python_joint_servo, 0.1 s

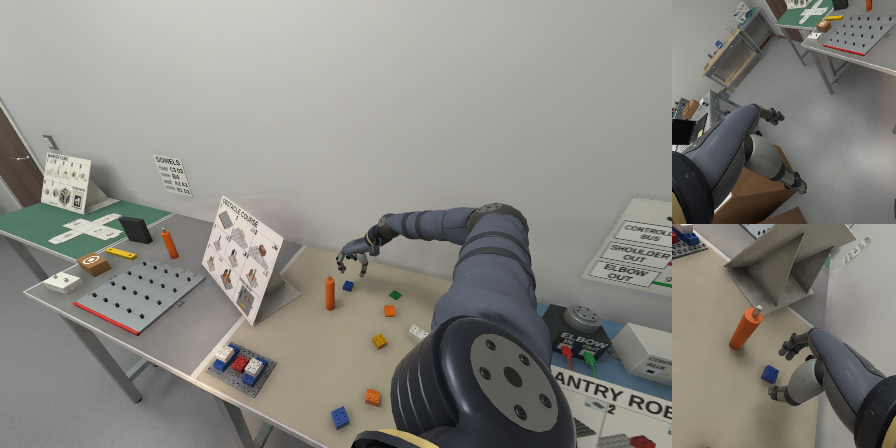R joints 108 91 -138 70 138 -36 -60, 427 -646 108, 0 1 -100, 98 20 0, 50, tips 15 14 125, 24 79 125, 7 80 126, -10 40 66, -22 39 59. L joints 87 70 -58 124 76 -92 50, 471 287 399, 0 0 -100, -100 0 0, 96, tips 15 12 123, 23 -106 124, 6 -106 125, -10 -40 67, -21 -39 60. Torso joints 818. Base. Head -56 31. Camera 101 -75 691, 48 -70 -52, -82 -57 0
right.servo_j([1.881, 1.584, -2.403, 1.217, 2.401, -0.637, -1.049])
right.gripper.move(0.050)
right.move_thumb(0.015, 0.014, 0.125)
right.move_index(0.024, 0.079, 0.125)
right.move_middle(0.007, 0.080, 0.126)
right.move_ring(-0.010, 0.040, 0.066)
right.move_little(-0.022, 0.039, 0.059)
left.servo_j([1.520, 1.216, -1.014, 2.165, 1.325, -1.609, 0.881])
left.gripper.move(0.096)
left.move_thumb(0.015, 0.012, 0.123)
left.move_index(0.023, -0.106, 0.124)
left.move_middle(0.006, -0.106, 0.125)
left.move_ring(-0.010, -0.040, 0.067)
left.move_little(-0.021, -0.039, 0.060)
torso.move(0.818)
base.move(0.000, 0.000, 0.000)
head.move(-0.969, 0.544)

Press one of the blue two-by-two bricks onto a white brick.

right.servo_j([1.694, 1.428, -2.452, 1.043, 2.842, -0.599, -1.352])
right.move_little(-0.021, 0.039, 0.059)
left.servo_j([1.520, 1.216, -1.013, 2.166, 1.326, -1.610, 0.881])
